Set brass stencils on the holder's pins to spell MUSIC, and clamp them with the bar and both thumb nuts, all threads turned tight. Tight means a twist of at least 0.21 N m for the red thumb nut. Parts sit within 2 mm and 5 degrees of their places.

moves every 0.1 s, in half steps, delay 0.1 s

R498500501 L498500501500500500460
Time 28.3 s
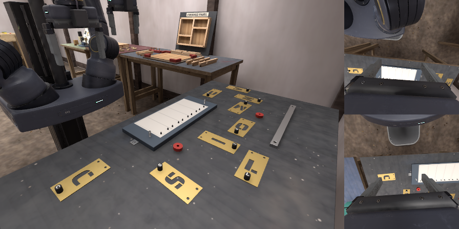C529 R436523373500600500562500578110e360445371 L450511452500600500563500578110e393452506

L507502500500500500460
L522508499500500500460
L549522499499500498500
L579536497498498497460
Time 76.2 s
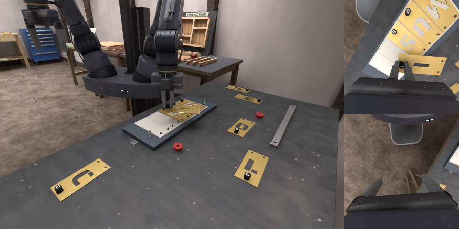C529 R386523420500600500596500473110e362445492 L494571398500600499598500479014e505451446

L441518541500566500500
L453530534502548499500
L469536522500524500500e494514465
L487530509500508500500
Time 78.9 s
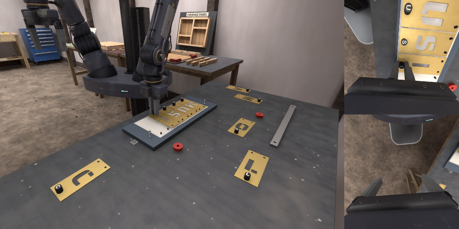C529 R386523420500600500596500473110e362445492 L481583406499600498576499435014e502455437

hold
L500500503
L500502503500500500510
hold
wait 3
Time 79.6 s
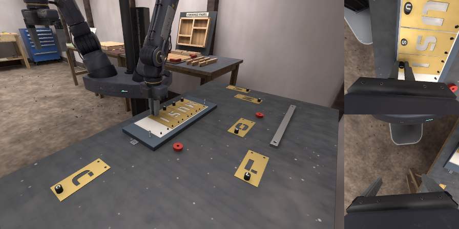C529 R386523420500600500596500473110e362445492 L481584406499600498576499435014e502455436

hold
hold
hold
L498484501
L498468497
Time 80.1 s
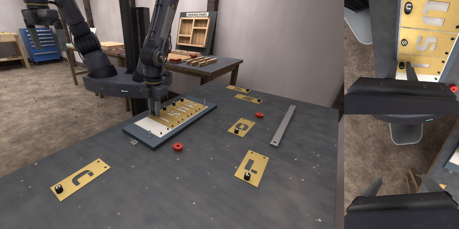C529 R386523420500600500596500473110e362445492 L481584406499600498576499435024e502456436

L486448478498494501500
L473438453497484502506
L452450421492470506500
L440472397490456507500
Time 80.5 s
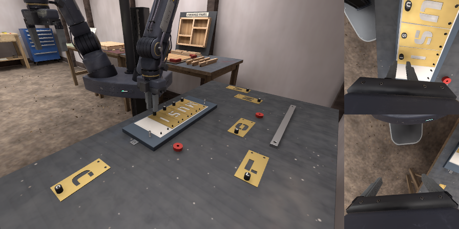C529 R386523420500600500596500473110e362445492 L478575402499600497579499439024e503453442

L435492387487448507500
L434496382485446506500
L435498387484446505500
L435498384485446503500
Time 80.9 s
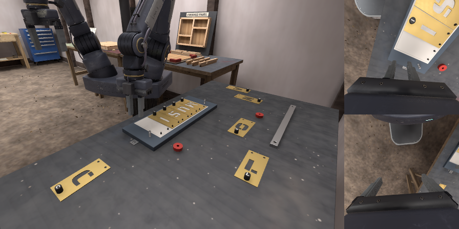C529 R386523419500600500596500473110e362445492 L465572379497599488595499469030e495456432

L437498383484446502500
L437498383483446500500
L439498386483446497500
L439498386483446497500
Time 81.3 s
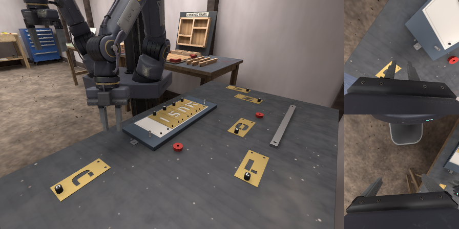C529 R386523420500600500596500473110e362445492 L452572355502597477600500507030e478463421

L442498386484448495500
L441498385484448495500
L449506399486456495500
L453516411489464495500
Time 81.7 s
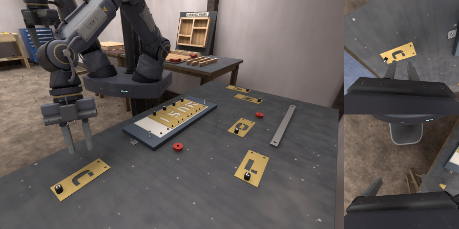C529 R386523420500600500596500473110e362445492 L439571332515594471590500543030e458477411

L469530436492476496500
L481538464
L494532485497496500500
L500522497
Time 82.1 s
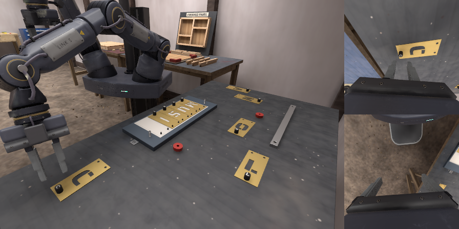C529 R386523420500600500596500473110e362445492 L431577318523592469580500559030e448497404

L503514500
L501508502
L501504502
L501500502
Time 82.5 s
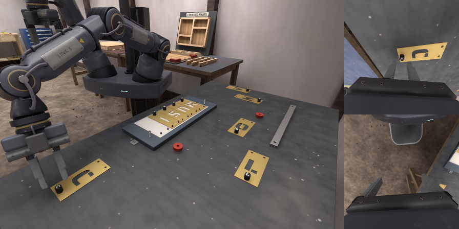C529 R386523420500600500596500473110e362445492 L431581317523592469580500560030e447500403

hold
hold
hold
L501506502
L502514503
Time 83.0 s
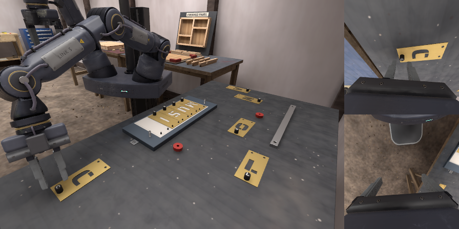C529 R386523420500600500596500473110e362445492 L431581317523592469580500560030e447500403

L502520503
L502520503502502499500
L502520503
L501514502
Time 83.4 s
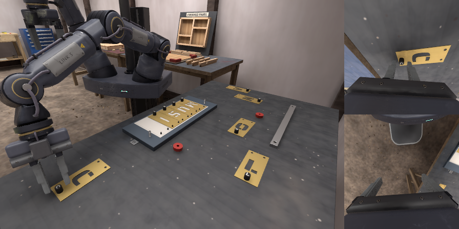C529 R386523420500600500596500473110e362445492 L431585317523592470580499559030e447502402

L501506502
L501504502
hold
hold
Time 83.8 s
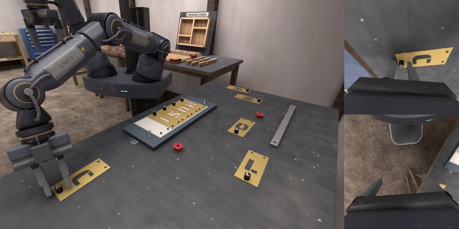C529 R386523420500600500596500473110e362445492 L431587317523592470581499559030e447504402

hold
L501498502498500501470
hold
L500498503500500500500
hold
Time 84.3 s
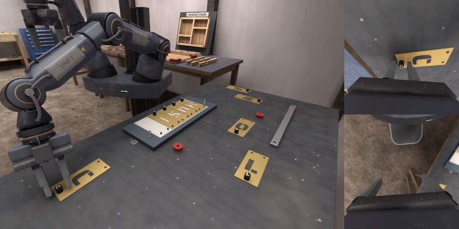C529 R386523420500600500596500473110e362445492 L431587317523592469580500559029e447503402

hold
L501498502
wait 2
L502484503
L504464505500502500500
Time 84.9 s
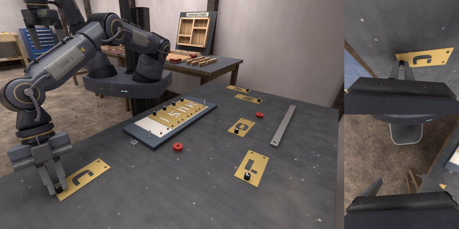C529 R386523420500600500596500473110e362445492 L431587317523592469580500559014e447504402

L509432516500510500500
L516414533500522500500e534404527
L527424554500536500500
L537456572502546499500
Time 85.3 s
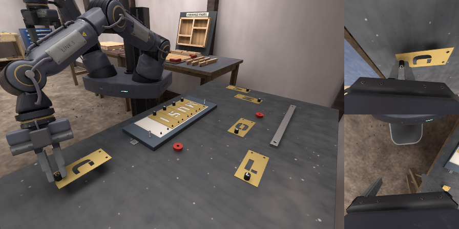C529 R386523420500600500596500473110e362445492 L433576320520592467585500553014e450491406

L545476589502556499500
L550490602502562499500
L557496617502570499500
L559500623503572500500
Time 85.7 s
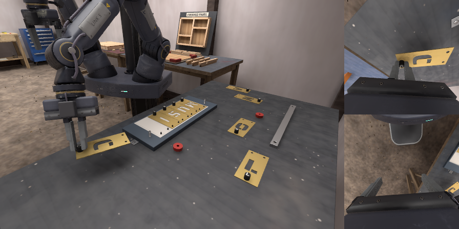C529 R386523420500600500596500473110e362446492 L441570336507592462599500517014e465469416

L560500624503572500500
L559502623502572499500
L555502620502570499500
L552500613502566499500
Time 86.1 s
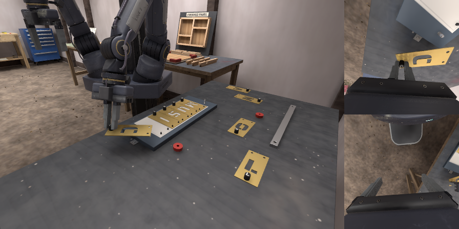C529 R386523420500600500596500473110e362446492 L454570361487592463594500466014e489458428

L552500608503564500500
L552508606503560500500
L552518606502554499500
L539530581500538500500
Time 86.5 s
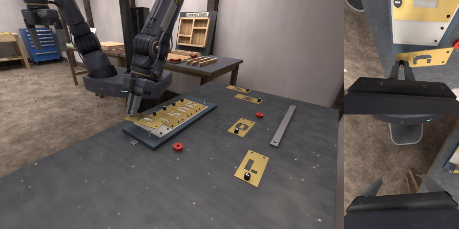C529 R386523420500600500596500473110e362446492 L464570383473592473569499428014e511457440

L522538548500520500500
L509534519
L503524508
L500514503
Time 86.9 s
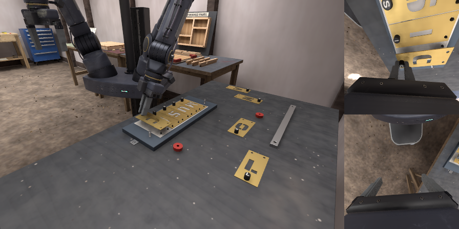C529 R386523419500600500596500473110e362446492 L470577394468592478555500417014e518459442

L501508504
L501502502
hold
hold
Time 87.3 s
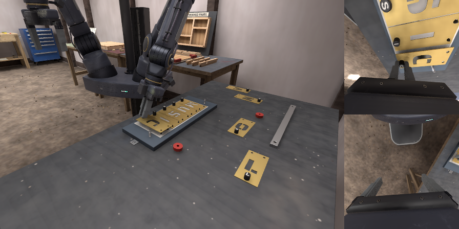C529 R386523420500600500596500473110e362446492 L470580394468592478555500417014e518460440

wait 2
L498500501
L497502502502500499500
L497506502
L497508502
L500508503
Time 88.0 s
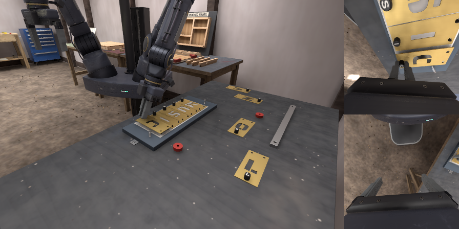C529 R386523420500600500596500473110e362446492 L470580394469593479555500417014e517461439

L500508503
L500508503
L500506503500498500500
L500502503
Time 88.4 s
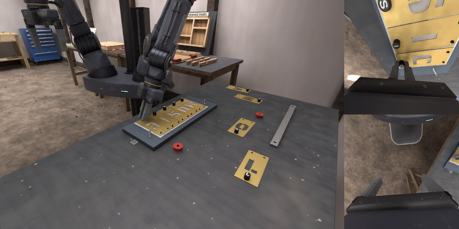C529 R386523420500600500596500473110e362446492 L470583394469593479555500417014e516462437

L500500503
L500502503500500500510
hold
hold
hold
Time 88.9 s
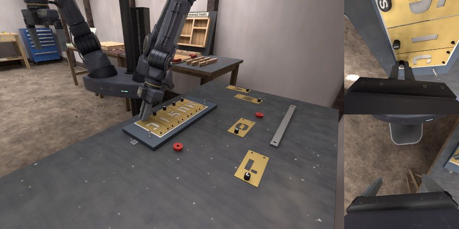C529 R386523420500600500596500473110e362446492 L470583394469593478556499417014e516462436

hold
hold
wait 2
L498482501
L504466502
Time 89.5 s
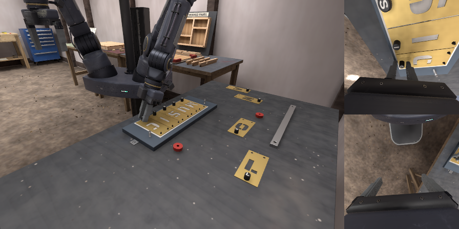C529 R386523420500600500596500473110e362446492 L470583395469593479556500417023e516462436

L530448503502500499500
L560440504502498499516
L592456505502496496500
L618478506505494494500
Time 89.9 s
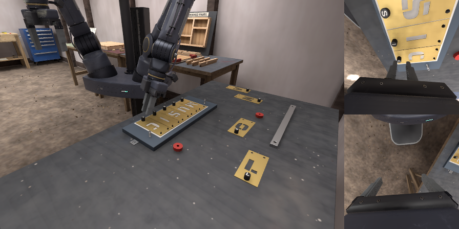C529 R386523420500600500596500473110e362446492 L476574394470593479556500417023e520458447

L630494505507494493500
L632498505507492493500
L632500508506492491500e520506520
L635500508507492490500
